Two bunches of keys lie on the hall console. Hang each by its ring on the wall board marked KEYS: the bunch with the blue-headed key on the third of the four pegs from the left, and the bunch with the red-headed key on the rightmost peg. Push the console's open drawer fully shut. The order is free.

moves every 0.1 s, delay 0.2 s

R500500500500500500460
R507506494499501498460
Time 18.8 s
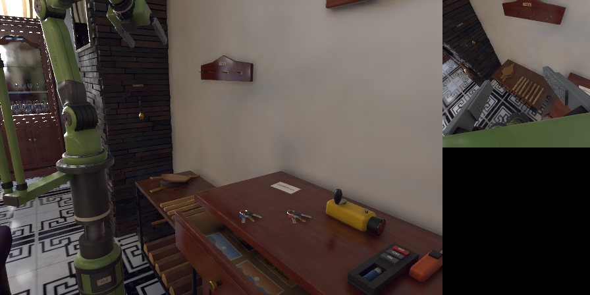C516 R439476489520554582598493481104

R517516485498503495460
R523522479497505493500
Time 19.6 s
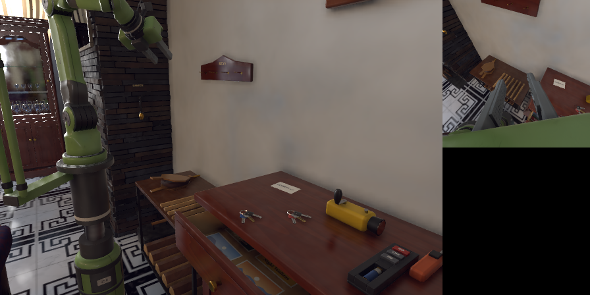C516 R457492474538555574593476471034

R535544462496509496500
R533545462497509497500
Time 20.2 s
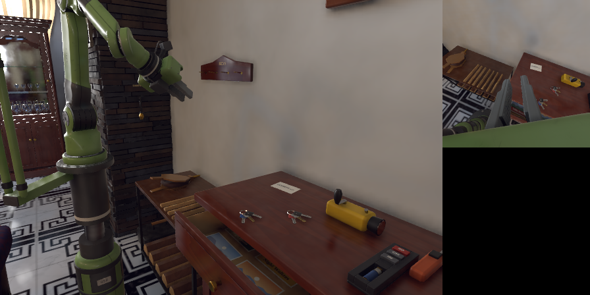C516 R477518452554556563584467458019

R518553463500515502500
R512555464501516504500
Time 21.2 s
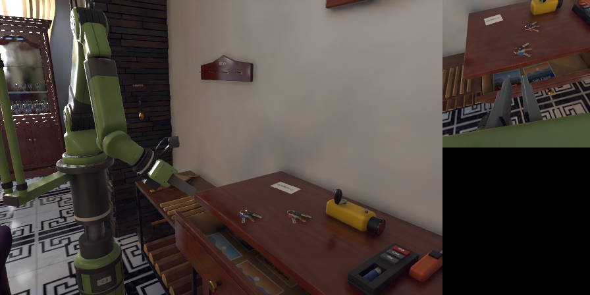C516 R483577418569565531550488414019

R490562479504512508500
R499558484502508506500
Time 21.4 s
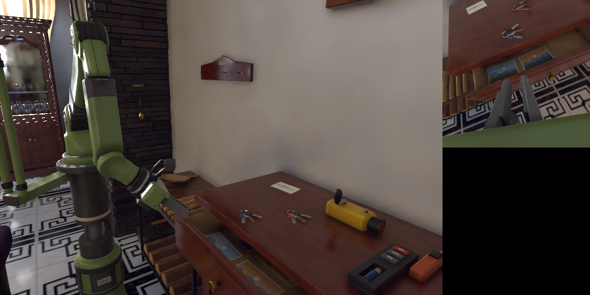C516 R479593412568569525536497407019

R508551491499502504500
R515536500498498503500
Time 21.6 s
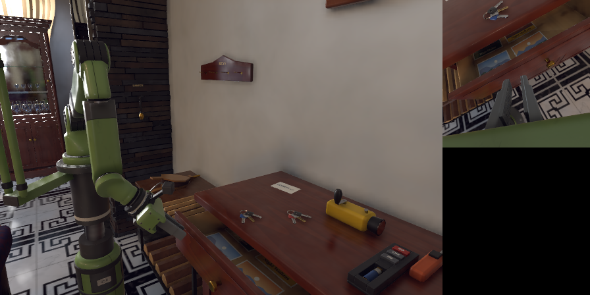C516 R477603408567571522531501405019

R519520508498497501500
R519507511498498500500
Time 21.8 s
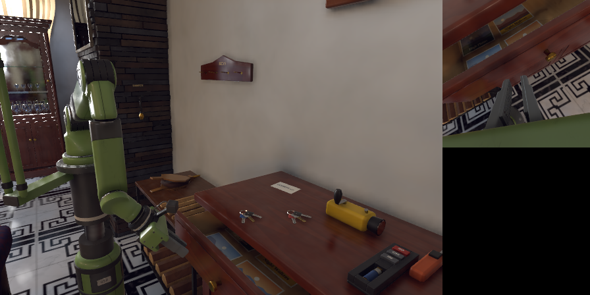C516 R480616406564574521529502404019

R517502511
R517500510
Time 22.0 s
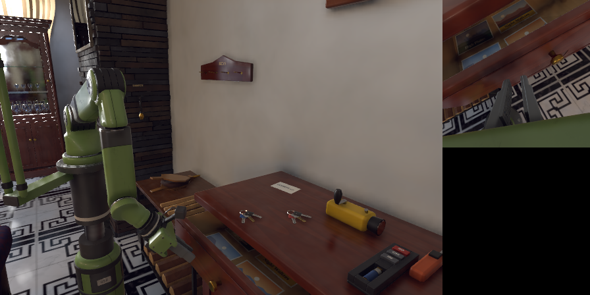C516 R484619408564574521531501405019

R518499511
R524499515
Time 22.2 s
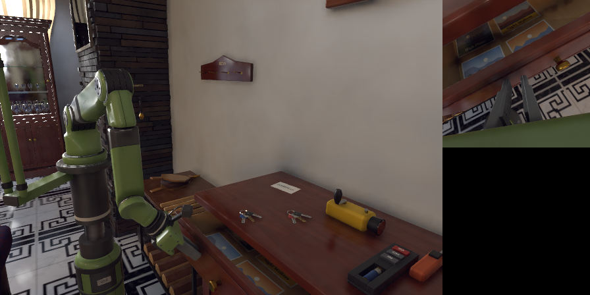C516 R487620411563574521532500405018

R529499518
R531499519
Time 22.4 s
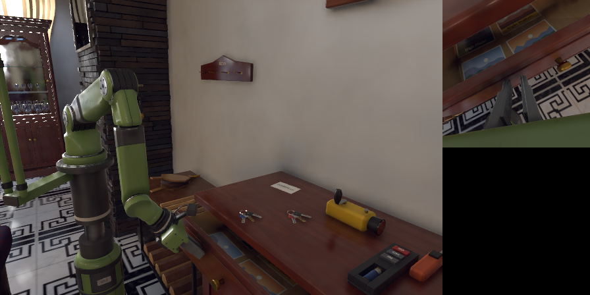C516 R489620413563575521532500405017

R532499519
R529499518
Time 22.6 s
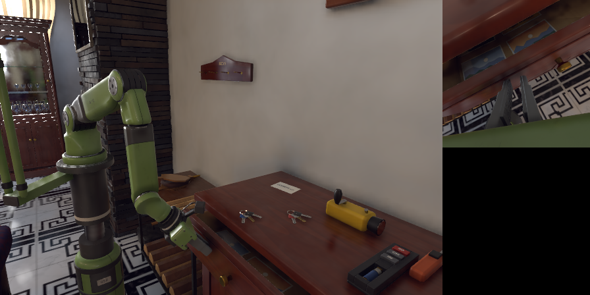C516 R495620416563575521532500405017

R525499515
R519499510
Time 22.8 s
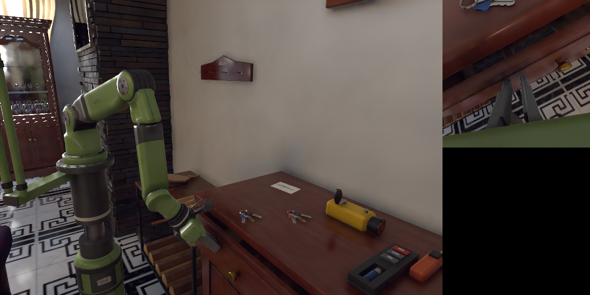C516 R500620419563575521532500405017

R512499506
hold
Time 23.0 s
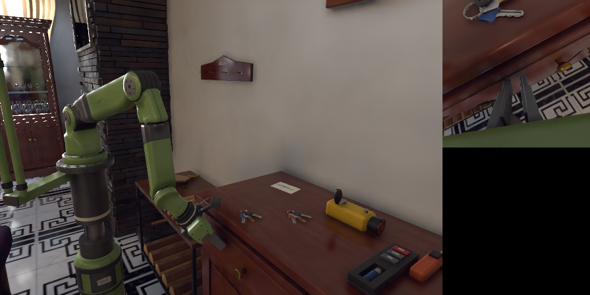C516 R504620422563575521532500405017

hold
hold
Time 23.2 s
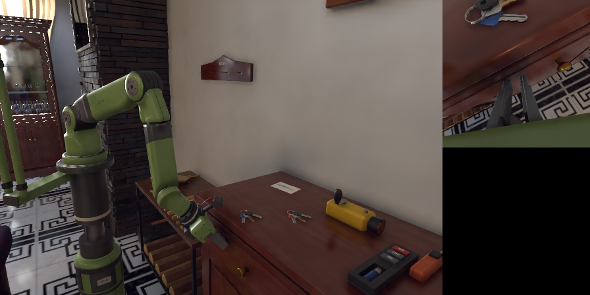C516 R504620422563575521532500405017

R507499503
R509499504
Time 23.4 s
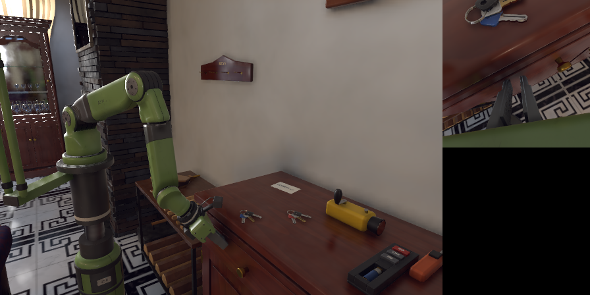C516 R504620422563575521532500405017

R510499505
R510499505
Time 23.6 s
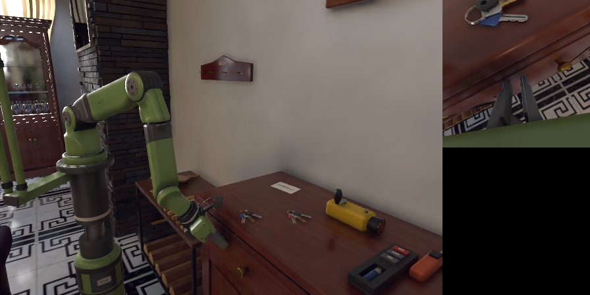C516 R505620423563575521532500405017

R509499504
R508499504
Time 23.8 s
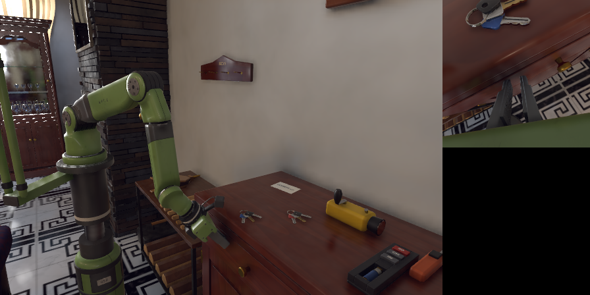C516 R505620423563575521532500405017

R508499503
R508499504
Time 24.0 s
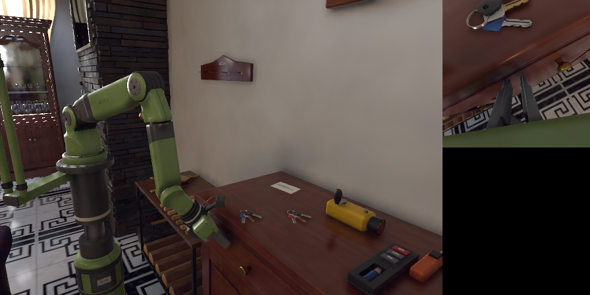C516 R506620424563575521532500405017

R508499504
R508499504
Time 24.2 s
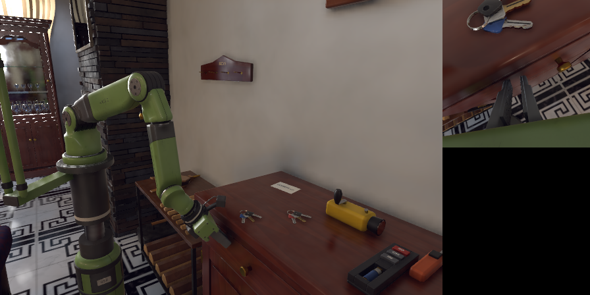C516 R506620424563575521532500405017

R508499503
R508499503
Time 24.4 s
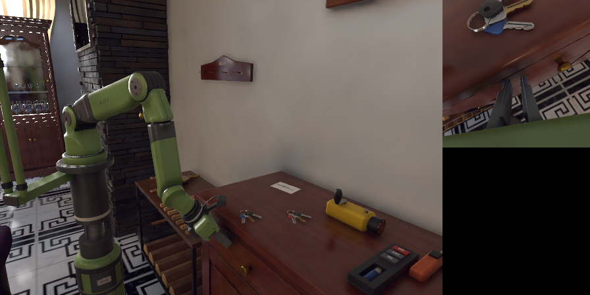C516 R507620424563575521532500405017

R508499503
R508499504
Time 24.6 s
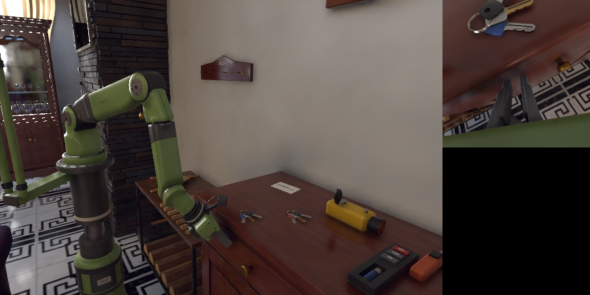C516 R507620424563575521532500405017

R509499504
hold
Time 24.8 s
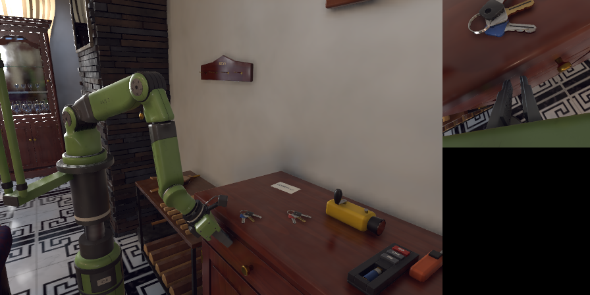C516 R507620425563575521532500405017

R501499499500500499500
hold
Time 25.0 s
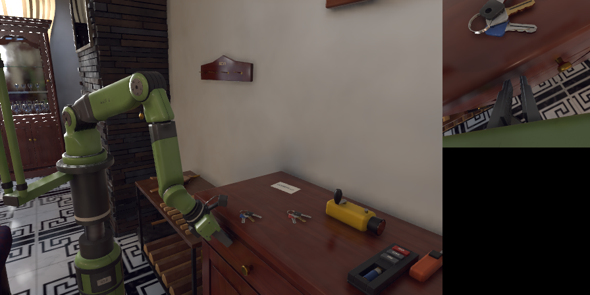C516 R507620425562575521532500405016

hold
hold
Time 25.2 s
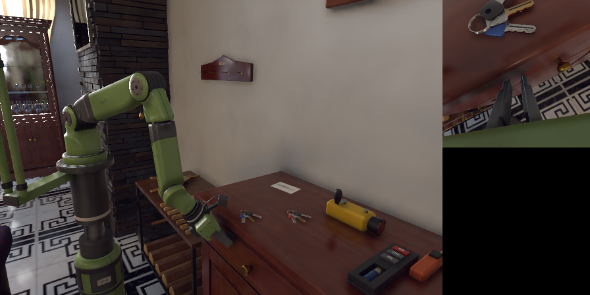C516 R508619424563575521532499405019

hold
hold
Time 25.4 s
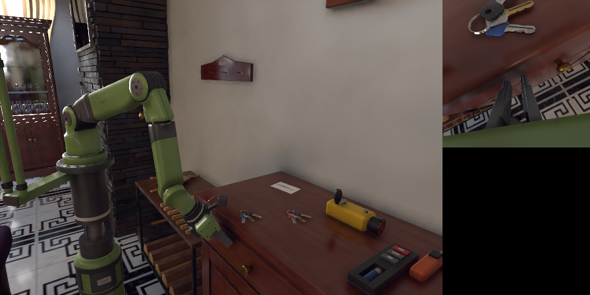C516 R508619424563575521532499405018

R493496495502505502500
R484491489504510506500
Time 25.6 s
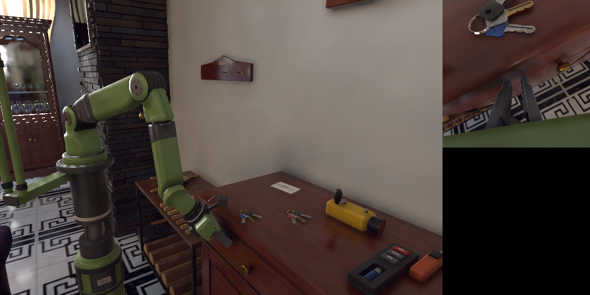C516 R508619424563575521532499405018

R475485482505516511500
R471480481505520513500
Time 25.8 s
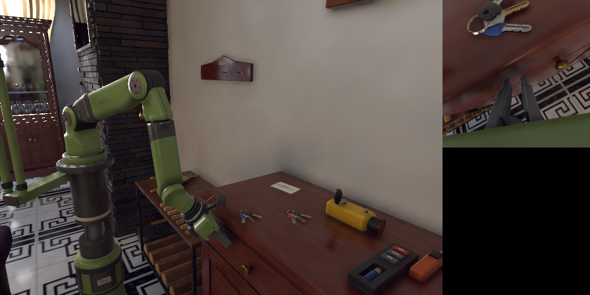C516 R506618423562576519528502404019

R473476483503523514500
R478474487502524514500
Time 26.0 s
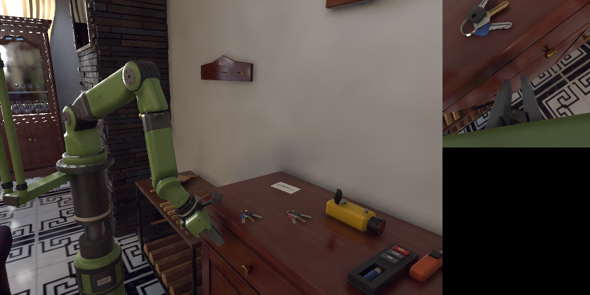C516 R500615419557580515515507401019

R485473492501524513500
R492473496500524511500
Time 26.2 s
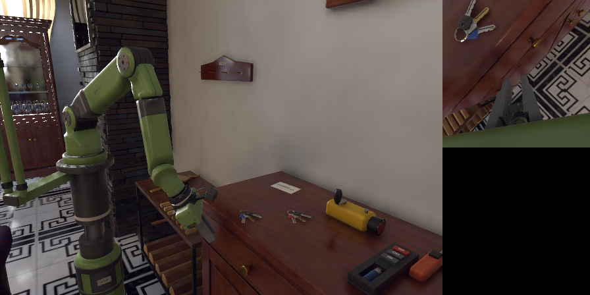C516 R495610416551586507498510400019

R499475501498523509500
R504477504497522507500
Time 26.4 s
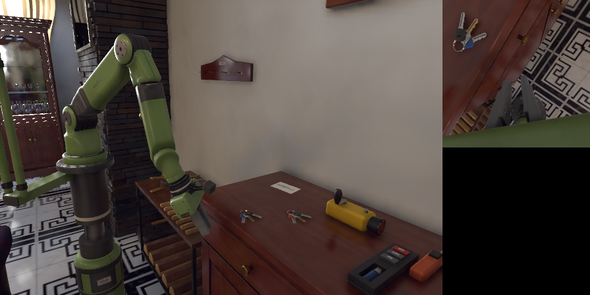C516 R492604414544590499479509403019

R509481508497521505500
R514485510496521504500
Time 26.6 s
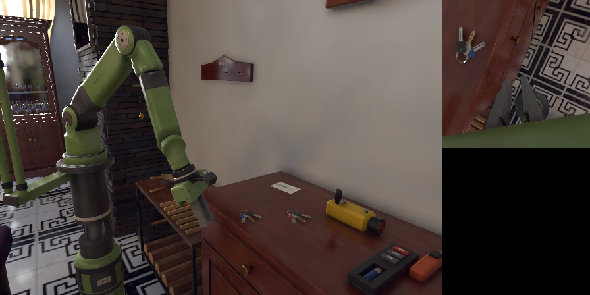C516 R492599415538592491463506407019

R519488513494521502500
R523490515493521500500
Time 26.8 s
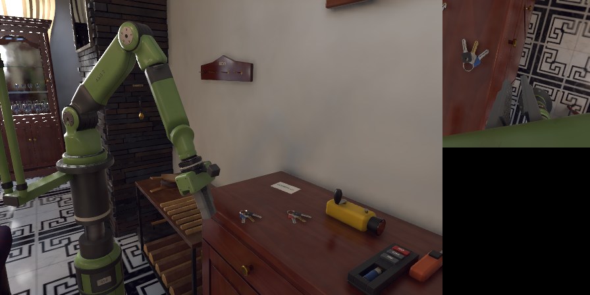C516 R494595416532593484449502414019

R526493517493521497500
R527496518493521496500
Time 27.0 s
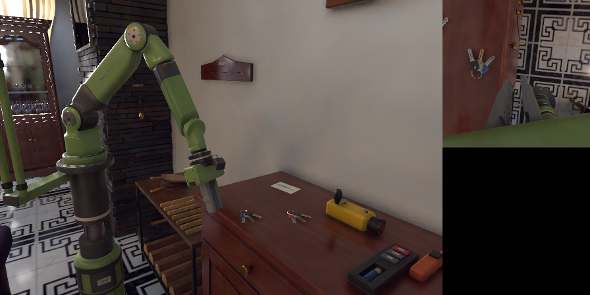C516 R499592419528592474437497422019

R528498519492520494500
R529498519493519492500
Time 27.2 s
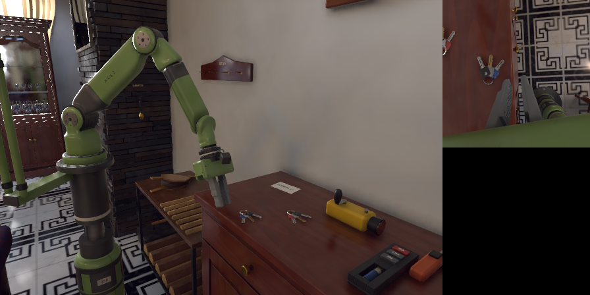C516 R504591423526590466426495433019

R526499516494517492500
R521500513495513493500
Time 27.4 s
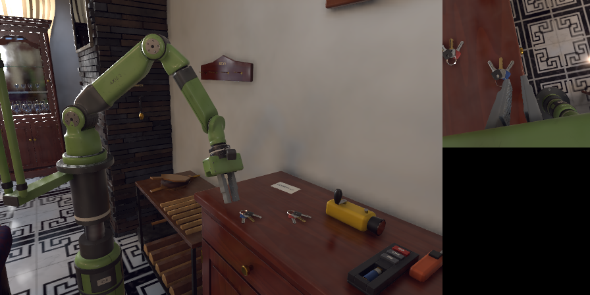C516 R510591427524587457417495444019

R512501508497507495500
hold
